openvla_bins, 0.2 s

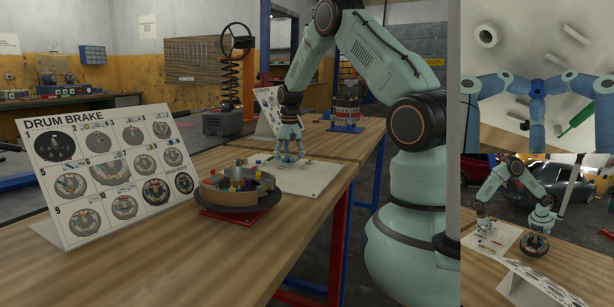R 220 32 1235, 1 97 25, -86 -12 49, 16, tips 0 -16 132, 14 8 132, -13 8 131. Base. Camera 355, -1 -97 -25

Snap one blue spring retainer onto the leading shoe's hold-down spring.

128 120 126 128 128 128 2 128 128 128 128 128 128 128 128 128 128 128 128
